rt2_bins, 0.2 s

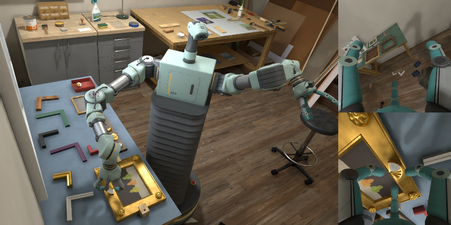R 603 -184 51, 0 0 -100, -25 -97 0, 48, tips 0 -32 132, 28 16 133, -28 16 133. L 199 620 441, 61 64 -47, 72 -70 -3, 142, tips 0 82 147, 71 -41 147, -71 -41 147. Base. Camera 1240 133 1053, -78 -13 -62, -25 96 12

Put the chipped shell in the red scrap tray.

0 128 128 118 128 128 128 168 128 128 128 128 128 128 128 128 128 128 128 128 128 128 128 0 128 128 128 128 128 128 128 128 128 128 128 128
